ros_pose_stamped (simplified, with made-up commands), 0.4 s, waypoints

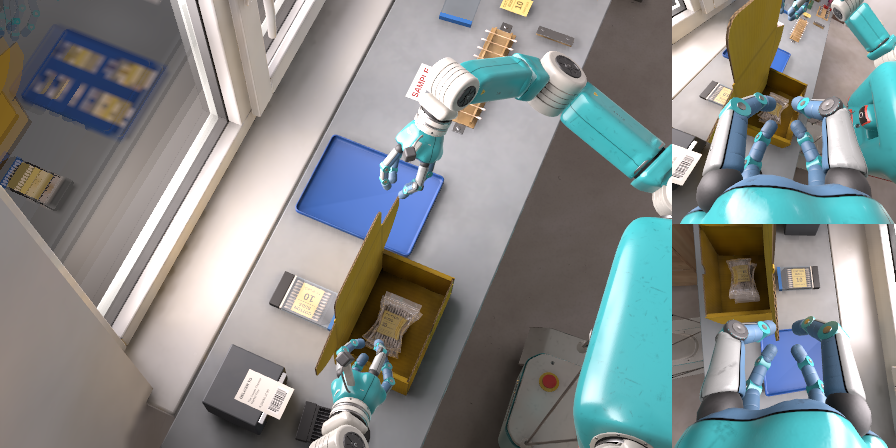R 583 -77 229, 20 60 -78, 65 -68 -35, 29, tips 0 -21 123, 21 0 123, 0 21 123, -21 0 123. L 520 240 267, 9 -87 -48, -42 -47 78, 28, tips 0 21 123, 21 0 123, 0 -21 123, -20 0 123. Base. Camera 369 661 1808, 17 -36 -92, -93 -36 -3
right_pose: {position: {x: 0.5834, y: -0.0769, z: 0.2294}, orientation: {x: -0.893, y: -0.303, z: -0.203, w: 0.264}}
right_gripper: {position: 0.0287}
right_thumb: {thumb_x: 0.0000, thumb_y: -0.0212, thumb_z: 0.1229}
right_index: {index_x: 0.0210, index_y: 0.0000, index_z: 0.1228}
right_middle: {middle_x: 0.0000, middle_y: 0.0209, middle_z: 0.1232}
right_ring: {ring_x: -0.0207, ring_y: 0.0000, ring_z: 0.1233}
left_pose: {position: {x: 0.5199, y: 0.2396, z: 0.2669}, orientation: {x: 0.846, y: -0.162, z: 0.146, w: 0.487}}
left_gripper: {position: 0.0278}
left_thumb: {thumb_x: 0.0000, thumb_y: 0.0207, thumb_z: 0.1233}
left_index: {index_x: 0.0205, index_y: 0.0000, index_z: 0.1230}
left_middle: {middle_x: 0.0000, middle_y: -0.0205, middle_z: 0.1230}
left_ring: {ring_x: -0.0205, ring_y: 0.0000, ring_z: 0.1230}
base: {forward: 0.0000, left: 0.0000, turn_left: 0.000}

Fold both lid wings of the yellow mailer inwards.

right_pose: {position: {x: 0.5834, y: -0.0770, z: 0.2295}, orientation: {x: -0.893, y: -0.303, z: -0.203, w: 0.265}}
right_index: {index_x: 0.0210, index_y: 0.0000, index_z: 0.1227}
right_middle: {middle_x: 0.0000, middle_y: 0.0208, middle_z: 0.1236}
right_ring: {ring_x: -0.0205, ring_y: 0.0000, ring_z: 0.1233}
left_pose: {position: {x: 0.5361, y: 0.2800, z: 0.2365}, orientation: {x: 0.871, y: -0.337, z: 0.186, w: 0.307}}
left_gripper: {position: 0.0277}
left_index: {index_x: 0.0208, index_y: 0.0000, index_z: 0.1231}
left_middle: {middle_x: 0.0000, middle_y: -0.0208, middle_z: 0.1231}
left_ring: {ring_x: -0.0208, ring_y: 0.0000, ring_z: 0.1231}
